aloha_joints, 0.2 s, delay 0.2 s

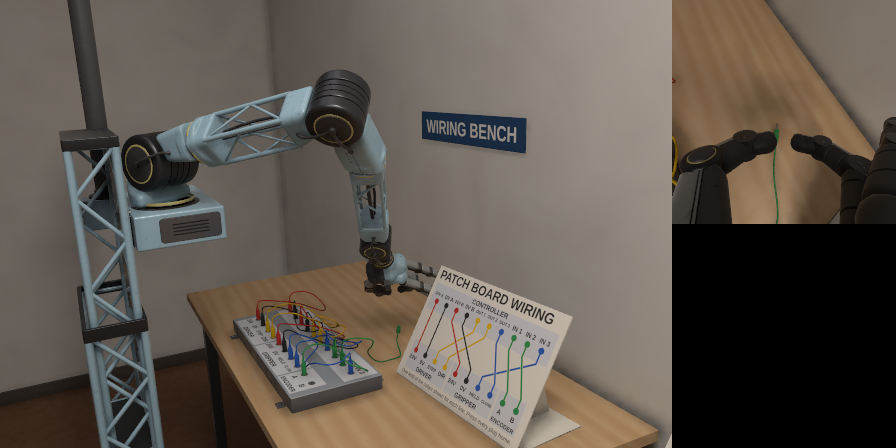R joints 56 73 43 119 -6 -8 -6, 674 -25 138, 46 48 -75, 82 -54 16, 16, tips 0 -21 158, 30 125 157, 0 18 160, -30 125 157. Torso joints 745. Base. Camera -149 -1488 765, 39 89 -24, 91 -41 -5
[0.984, 1.282, 0.747, 2.071, -0.108, -0.141, -0.103, 0.10, 0.000, -0.021, 0.158, 0.030, 0.125, 0.157, 0.000, 0.018, 0.160, -0.030, 0.125, 0.157, 0.745, 0.000, 0.000, 0.000]

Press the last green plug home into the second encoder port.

[1.061, 1.538, 0.782, 1.933, -0.246, -0.094, -0.153, 0.11, 0.000, -0.021, 0.158, 0.030, 0.125, 0.157, 0.000, 0.018, 0.160, -0.030, 0.125, 0.157, 0.749, 0.000, 0.000, 0.000]
